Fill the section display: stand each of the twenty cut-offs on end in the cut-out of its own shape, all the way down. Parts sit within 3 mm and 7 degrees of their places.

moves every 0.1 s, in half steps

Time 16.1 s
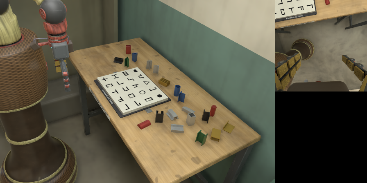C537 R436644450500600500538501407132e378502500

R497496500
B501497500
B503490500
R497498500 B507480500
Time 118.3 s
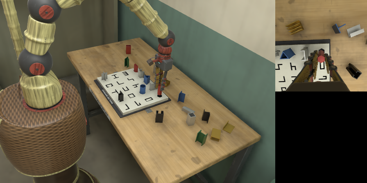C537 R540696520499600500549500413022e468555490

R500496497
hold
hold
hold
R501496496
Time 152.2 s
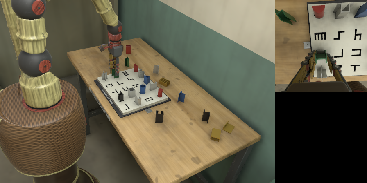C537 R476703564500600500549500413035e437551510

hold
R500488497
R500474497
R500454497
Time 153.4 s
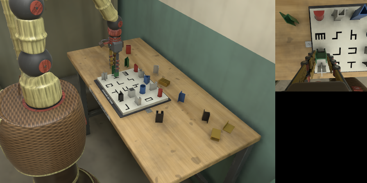C537 R476697564500600500549500413035e435547507

hold
R498500496
R497504498503500500500
R497508498
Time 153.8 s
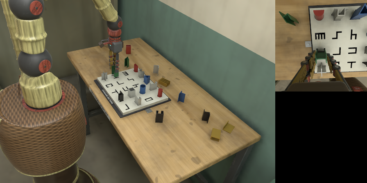C537 R475697564500600500549500413035e435547507

R498508496
R498512496
R500516497
R498520499
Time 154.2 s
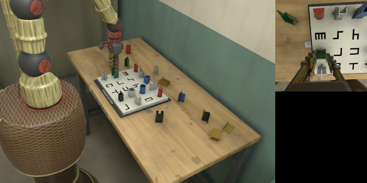C537 R475700564500600501549501413035e436549509

R497518498
R497508498
R498500496
Re500516500
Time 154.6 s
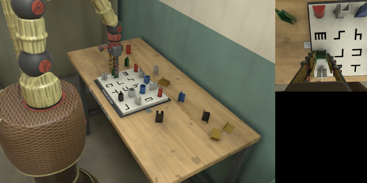C537 R475703564500600501549501413035e437550510

hold
hold
hold
R498498496499500502510
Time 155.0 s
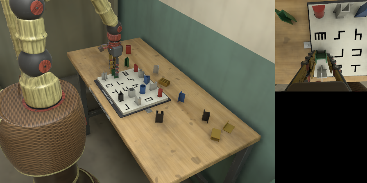C537 R475703564500600501549501413035e436551509

hold
hold
hold
hold
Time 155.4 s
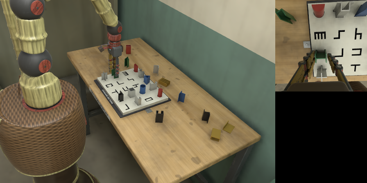C537 R475703563499600501549501413045e437551510

R500496500
R500484500
R498462499
R504436511501494498500
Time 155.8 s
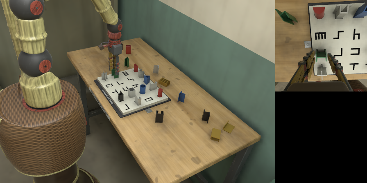C537 R475699564499600501549501413045e436550508

R514422534501486498500
R528430568500476500493
R541452599497466500500
R548480616497460500500
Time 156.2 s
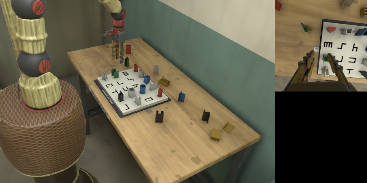C537 R481687579500600500564500424045e436548511

R552496621500458500500
R548506610503462500500
R539510595503466500500
R526518567503474500500
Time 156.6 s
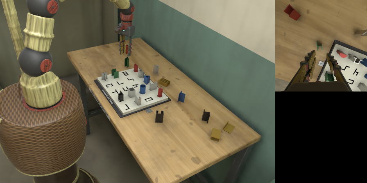C537 R490689598499600499580500440038e443558525

R514526537
R506526512504494498500
hold
R500500497501500498500
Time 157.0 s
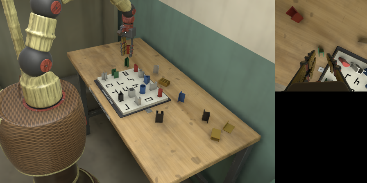C537 R492695604499600500584501446038e446563530

hold
hold
R498514499500498500500
R498530496
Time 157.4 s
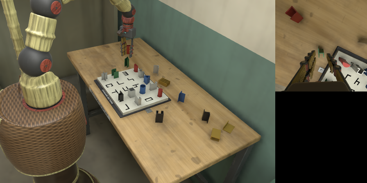C537 R492696604499600500584500446038e446564530

R498544496500498500500
R500542497503498500470
R498534496
R497522495
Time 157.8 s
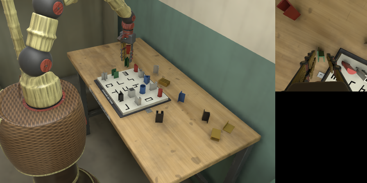C537 R492704604499600500585501447038e447568533

R498508496
hold
hold
R500496497500500500470
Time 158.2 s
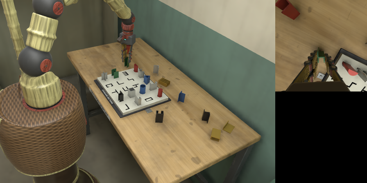C537 R492706604499600501585501447022e448569533

hold
hold
hold
R498494499
R498486499
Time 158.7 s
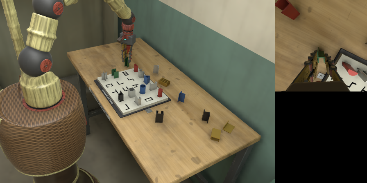C537 R492706604499600500585501447021e448569533

R498476499
R498460496
R498448496
R500446497
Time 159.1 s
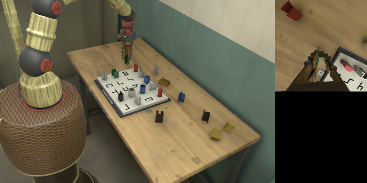C537 R492700604500600501585501447021e446565531

R500454497
R500474497
hold
hold
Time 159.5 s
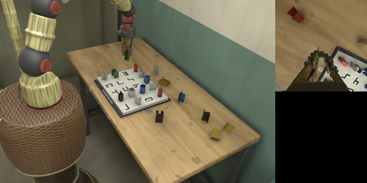C537 R492694604499600500585501447021e445563530

hold
hold
R502478481500504500500
R507462462500508500500
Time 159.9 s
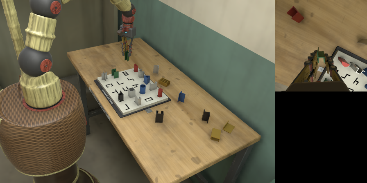C537 R492693603499600500585501447021e445562529

R518450430500516500500
R526454400500524500500
R532464380500528500500
R532478370500530500500
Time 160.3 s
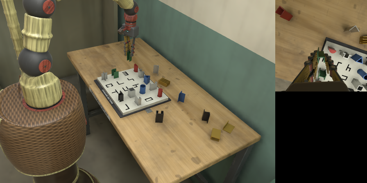C537 R497685586500600502576501435021e444553516

R532492367497530500500
R529500367497530500500
R528510369497530500500
R524518371498528499500
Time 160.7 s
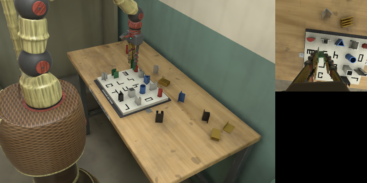C537 R503684560499600502561502421021e445547503

R520530385498524499500
R514538409498520499500
R508544445
R503540477
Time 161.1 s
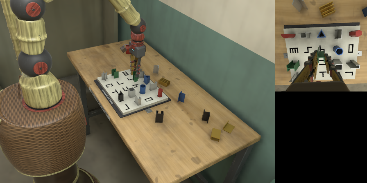C537 R507692541500600501549501413021e447547496

R499530494500500500500
R497516498
Re503516502
R498496496500500500500
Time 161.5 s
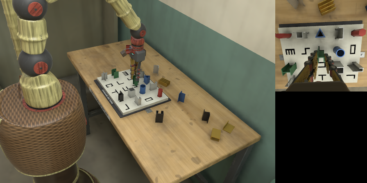C537 R507697541500600501549501413021e449549497

R500496497
hold
hold
hold
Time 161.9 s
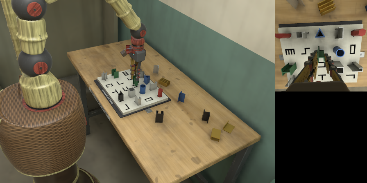C537 R507696541500600501549501413021e449550497

R500500500498500503500
R502504501497502507500
R502508501497502507500
R501510498
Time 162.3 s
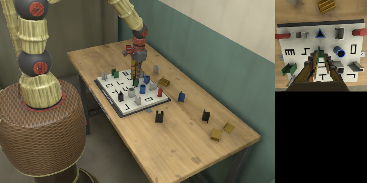C537 R507698542496600499548501413021e452551499

R498512496
R497516495
R497522495
R498530496
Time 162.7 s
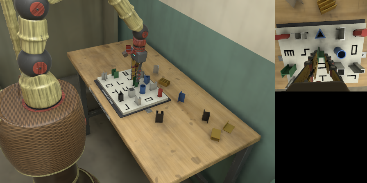C537 R507699542496600499548501413021e452552500

R498532496
hold
hold
hold
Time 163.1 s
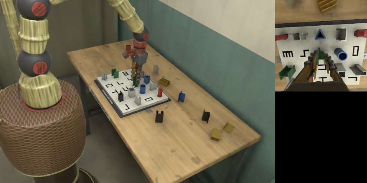C537 R508701542496600499548501413021e454554500

R495500496
R498488496
R500476497
R500468497
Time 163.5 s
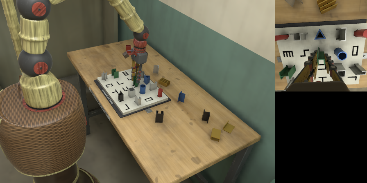C537 R508700542496600499548501413021e453553500

hold
R497494498
hold
hold
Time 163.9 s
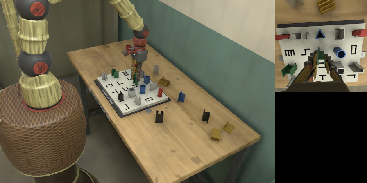C537 R508698542496600499548501413021e452552499

hold
R498496496
hold
hold
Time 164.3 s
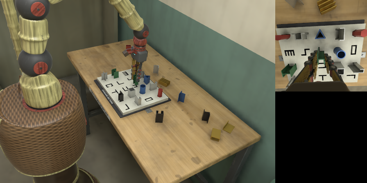C537 R508698542496600499548501413021e452552499

R497500495500500503500
R495504493499500504500
R495506493
R498506496499500502500
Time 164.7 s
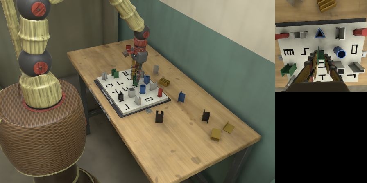C537 R507699541494600498549502413021e453552500

R497506498
R498508499
R498512499
R500516497
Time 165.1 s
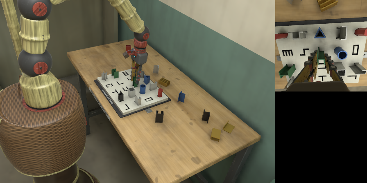C537 R507701541493600498549501413021e454554501

R500518497
R498518496
hold
hold
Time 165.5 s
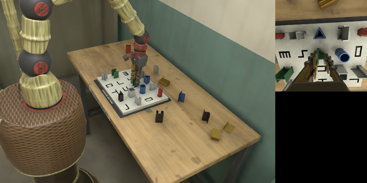C537 R507705541493600498549501413021e456556502

R498498499
hold
hold
R498498496500500500510
hold
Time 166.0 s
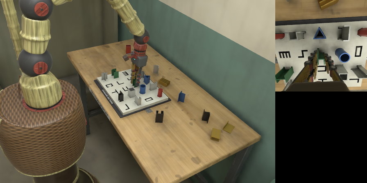C537 R507705541493600498549501413021e456556502

hold
hold
hold
hold
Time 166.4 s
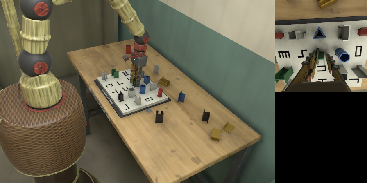C537 R507706541493600498549501413031e456556502

R500496500
hold
R501484498
R501460498
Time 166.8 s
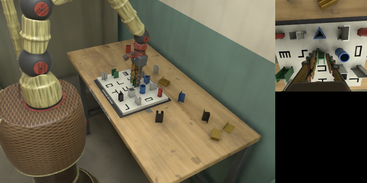C537 R507704541493600498549501413031e456556502

R508428496501498498500
R515400494
R537386486501494498500
R560392476500488500500
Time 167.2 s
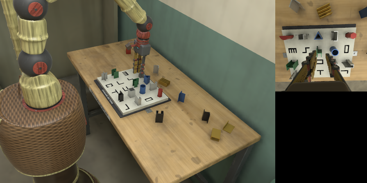C537 R512685540495600499551501414031e450547496

R586416466500482500515
R609446459501478498500
R621472454500476497500
R625486449501474496500
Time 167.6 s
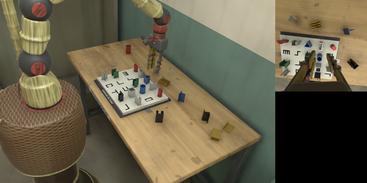C537 R531676533495600499562502421038e456547492

R625494446501474496500
R622500444501474496500
R621514445502474494500
R615530449502474494500
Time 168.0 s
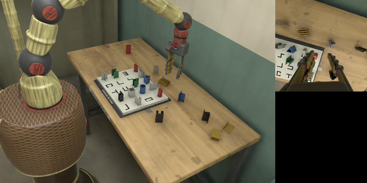C537 R559677522498600500577502436046e470555490

R596552457501478496500
R568570470501484496500
R537574483
R515560491501496496500
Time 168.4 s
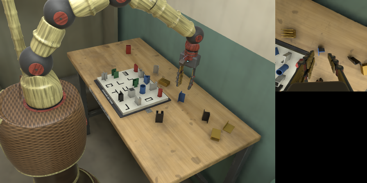C537 R571691517499600500582501443046e483567489

R502536497
R497516498
hold
hold
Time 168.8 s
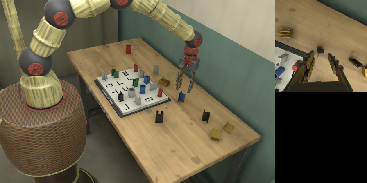C537 R571694516500600500583500444046e484569489

hold
hold
R499498502
hold
hold
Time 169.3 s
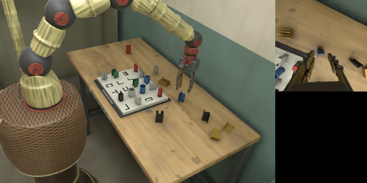C537 R571694517500600500583500444046e484569489

hold
R496512499500496500500
R496530499500494500500
R496546499500494503500
R498544499500498500462
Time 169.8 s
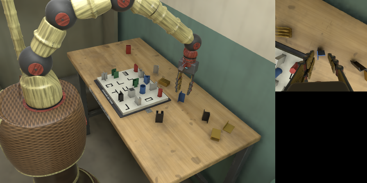C537 R571700517499600500584501446046e486572490

R498536499500500500500
R496522499
R496508499
R497500498
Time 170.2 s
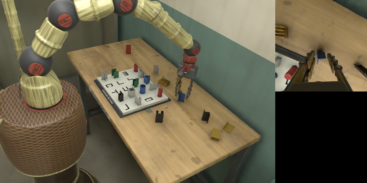C537 R571706517499600500584501446039e488575490

hold
R498498499500500500469
R498498499
hold
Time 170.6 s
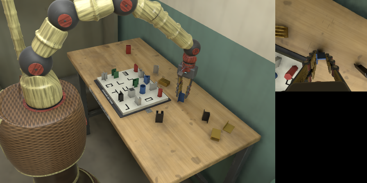C537 R571706517499600500584501446029e488575490

hold
R498492499
R498484499
R498468499
R497452498
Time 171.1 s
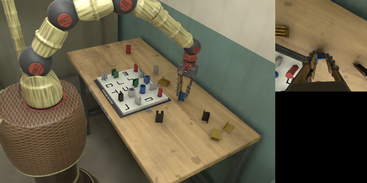C537 R571703517499600500584501446029e487574490

R497446498
R500448497
R498462499
hold
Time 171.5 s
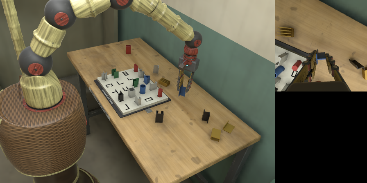C537 R571694517499600500584501446029e484569489

hold
hold
hold
hold
hold
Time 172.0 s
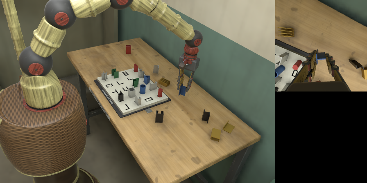C537 R571694517499600500584501446029e484569489

hold
R498496496
hold
hold
hold
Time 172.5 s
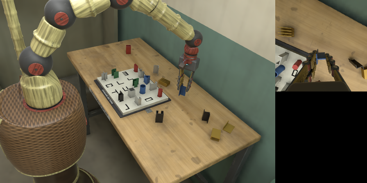C537 R571694517499600500584501446029e484569489

R482480501500510500500
R459466503500526500500
R423454507501548498500
R391456508500566500500
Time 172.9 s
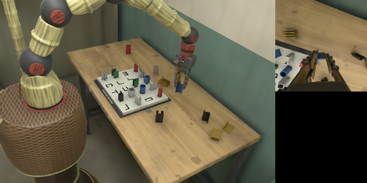C537 R564689517500600500574500433029e478562488

R373464509502578501500
R369474510500584503500
R368486512500586503500
R368492512500586503500
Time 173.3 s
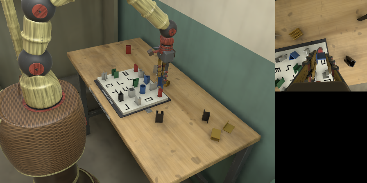C537 R538683520501600500527500404029e460549487

R364498509502586504500
R364498509502586504500
R362502510500586503500
R362504510502586501500
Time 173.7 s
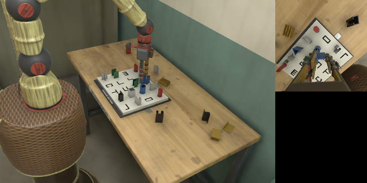C537 R515683522501600501475501403029e443541485

R363514508502586501500
R367520506503582502500
R383528506502574504500
R402532504500560503500
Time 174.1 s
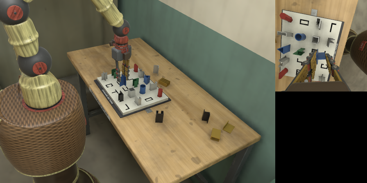C537 R485687524501600501423501437029e429538483

R440538501500538503500
R473540499502516501500
R496530499502504501500
R501516498
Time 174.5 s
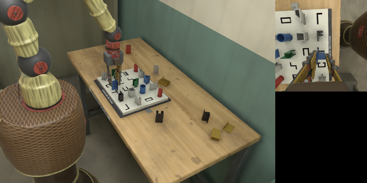C537 R478695524500600501413500451029e430540486

hold
hold
hold
hold
